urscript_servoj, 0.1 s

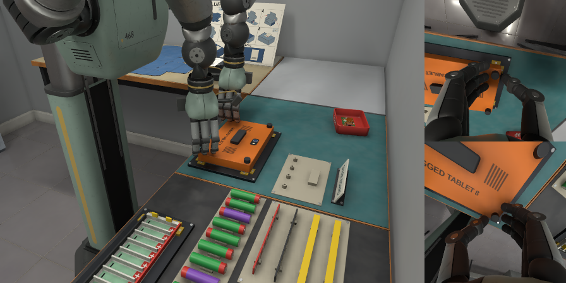R joints 122 18 -127 135 -52 4 -107, 356 -102 55, 2 -2 -100, 58 -81 2, 22, tips 0 -21 145, 23 19 147, 0 19 147, -23 19 146. L joints 108 27 -112 134 -68 2 109, 358 97 56, 0 -2 -100, -9 100 -2, 22, tips 0 21 145, 23 -18 147, 0 -19 147, -23 -19 147. Torso joints 661. Base. Camera 669 -722 467, -36 79 -50, 91 41 -1
servoj([2.1322, 0.3165, -2.2190, 2.3572, -0.9144, 0.0761, -1.8710]) # right
rq_move(210) # right
set_thumb([0.000, -0.021, 0.145]) # right
set_index([0.023, 0.019, 0.147]) # right
set_middle([0.000, 0.019, 0.147]) # right
set_ring([-0.023, 0.019, 0.146]) # right
servoj([1.8848, 0.4769, -1.9492, 2.3346, -1.1910, 0.0411, 1.9041]) # left
rq_move(210) # left
set_thumb([0.000, 0.021, 0.145]) # left
set_index([0.023, -0.018, 0.147]) # left
set_middle([0.000, -0.019, 0.147]) # left
set_ring([-0.023, -0.019, 0.147]) # left
set_torso([0.661])
set_base([0.000, 0.000, 0.0000])

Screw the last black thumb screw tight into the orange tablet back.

servoj([2.1549, 0.3092, -2.2491, 2.3657, -0.8740, 0.0671, -2.3832]) # right
rq_move(227) # right
set_thumb([0.000, -0.017, 0.145]) # right
set_index([0.023, 0.014, 0.147]) # right
set_middle([0.000, 0.013, 0.147]) # right
set_ring([-0.023, 0.014, 0.146]) # right
servoj([1.8598, 0.4813, -1.9203, 2.3379, -1.2216, 0.0287, 2.4205]) # left
rq_move(228) # left
set_thumb([0.000, 0.016, 0.145]) # left
set_index([0.023, -0.013, 0.147]) # left
set_middle([0.000, -0.014, 0.147]) # left
set_ring([-0.023, -0.013, 0.147]) # left
set_base([0.000, 0.000, 0.0002])
